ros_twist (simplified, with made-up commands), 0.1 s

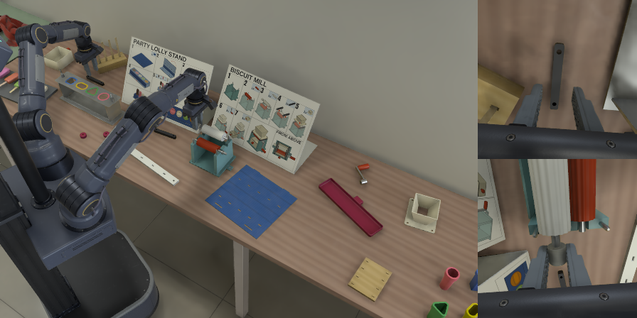R 596 -70 147, -4 -2 -100, -93 -35 4, 20. L 443 604 69, 0 0 -100, -94 -35 0, 36. Base. Camera -68 -1255 1468, 39 53 -75, 80 -60 -1

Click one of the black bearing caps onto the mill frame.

right_twist: {linear: {x: 0.000, y: 0.000, z: 0.000}, angular: {x: 0.00, y: 0.00, z: 0.00}}
right_gripper: {position: 0.000}
left_twist: {linear: {x: 0.000, y: 0.000, z: 0.000}, angular: {x: 0.00, y: 0.00, z: 0.00}}
left_gripper: {position: 0.036}
cmd_vel: {linear: {x: 0.000, y: 0.000}, angular: {z: 0.00}}
